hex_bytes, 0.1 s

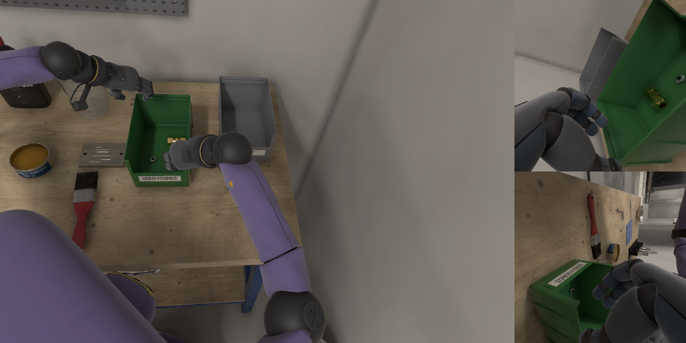R -89 601 458, -2 69 72, -97 15 -17, 39, tips 17 13 105, 26 68 106, 7 68 106. L -254 601 640, -5 89 45, -97 6 -23, 41, tips 17 -12 105, 26 -69 106, 7 -69 106. Camera 1669, 9 81 58, 99 -11 0

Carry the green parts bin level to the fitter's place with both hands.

7F982383C7D385188188B8008008008008008008008008007F18168017EA7D787B813800800800800800800800800800
